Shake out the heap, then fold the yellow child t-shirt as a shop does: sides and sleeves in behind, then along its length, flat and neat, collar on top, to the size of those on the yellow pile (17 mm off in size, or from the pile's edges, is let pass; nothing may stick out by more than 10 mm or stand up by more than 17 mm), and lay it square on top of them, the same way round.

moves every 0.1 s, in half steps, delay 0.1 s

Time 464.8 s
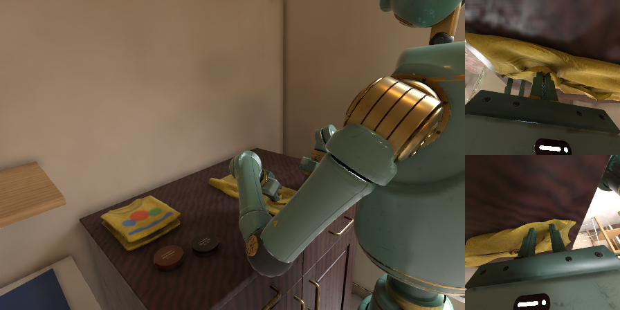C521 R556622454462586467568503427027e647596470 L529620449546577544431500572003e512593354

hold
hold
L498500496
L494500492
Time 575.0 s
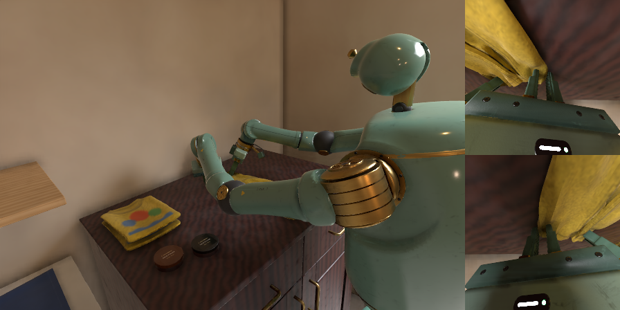C521 R490622514455589505481496402014e582585488 L469623493497589545401505484013e495589402

R500502498500500500497 L502504500500500500497
R500504500500500500497
L500502500500500500497
R500502500500500500497
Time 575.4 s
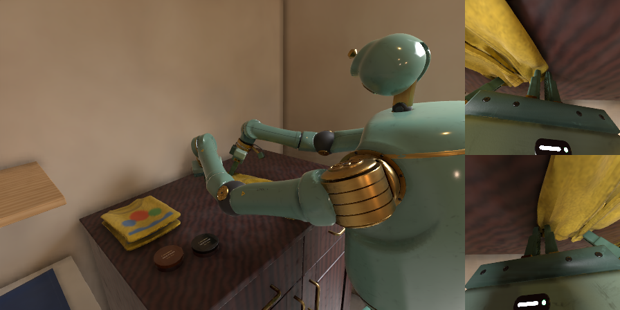C521 R490622514455589505481495402010e582585488 L469623493497589545401505485004e495590402

L498504500498500500497
R502504500500500498497
hold
hold
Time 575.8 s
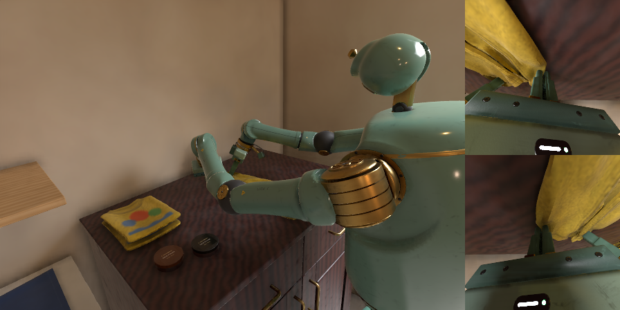C521 R490622514455589505481495402002e582585488 L469623493498589545401505485003e496589402

R500492500502498504500 L500492498504500502500
R502482500502496508500 L502482496506502502500
R504474498502496508500 L502474496508504502500
R506472498500496508500 L502470498510506502500
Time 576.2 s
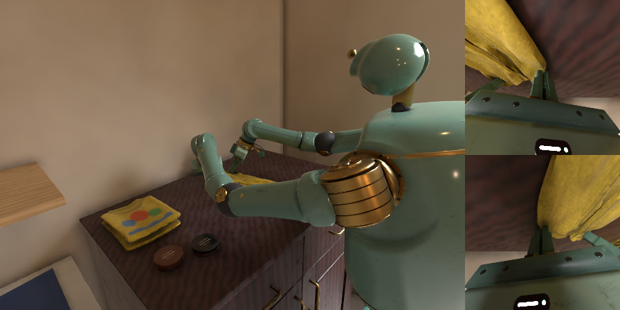C521 R490620514452588505482496402002e584586489 L469620492497588547401505486003e495590400

R504472498500496508500 L502472498510506502500
R504476498500496508500 L502476496508504500500
R502484498502496506500 L502484498
hold
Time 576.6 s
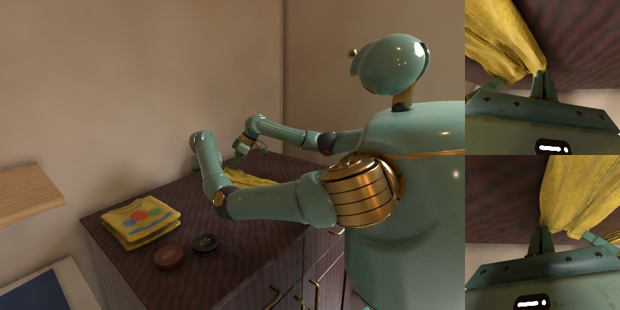C521 R490615514447585504485496401002e587587492 L469615492498585553401505489003e493591398

R500498500500500500500
hold
hold
R506484498502496506500 L504484494508506504500
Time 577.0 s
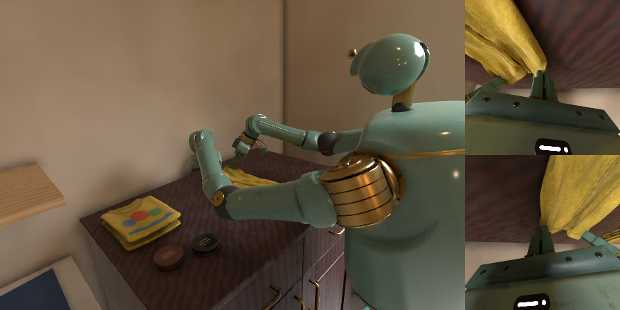C521 R490615514447585504486496401002e587587492 L469615492498585553401505489003e493591398

R510470498504490514500 L504470492514510506500
R514464496504486516500 L504464488516512504500
R514464496504486516500 L506464490516512504500
R512466498504488516500 L504466490516514504500
